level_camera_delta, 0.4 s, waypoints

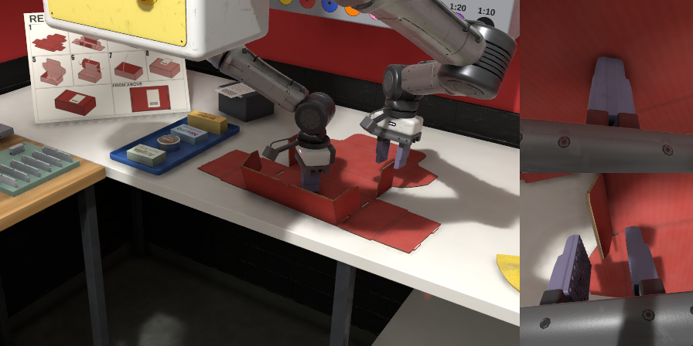R 304 620 1322, -6 99 -8, -79 0 62, 34. L 129 686 1314, 0 100 0, -19 0 98, 0. Camera 701, 1 45 89, 100 -3 0

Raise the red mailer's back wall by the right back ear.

R500525499500500500500 L498509499500500500501
